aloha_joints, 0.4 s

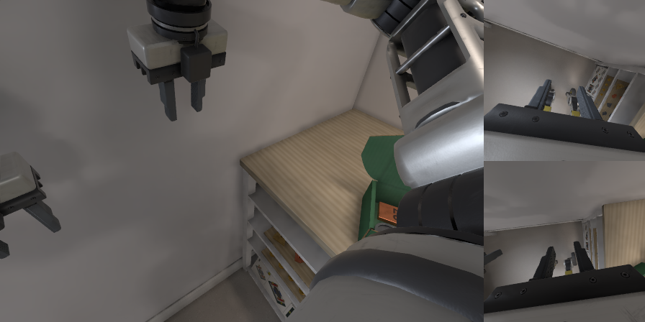R joints 118 52 -93 116 101 -93 64, 414 -191 313, 26 1 -96, 0 -100 0, 36. L joints 91 29 -82 108 86 -96 78, 423 74 202, 14 0 -99, 0 -100 0, 50. Torso joints 468. Base. Head -40 42. Camera 104 -53 488, 57 -48 -67, -64 -77 0
[1.591, 0.513, -1.436, 1.884, 1.496, -1.671, 1.360, 0.46, 2.066, 0.900, -1.615, 2.020, 1.759, -1.625, 1.119, 0.33, 0.468, 0.000, 0.000, 0.000, -0.699, 0.733]

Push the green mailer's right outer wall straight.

[1.591, 0.509, -1.437, 1.880, 1.495, -1.671, 1.360, 0.46, 2.066, 0.902, -1.615, 2.021, 1.758, -1.625, 1.118, 0.33, 0.468, 0.000, 0.000, -0.087, -0.697, 0.733]
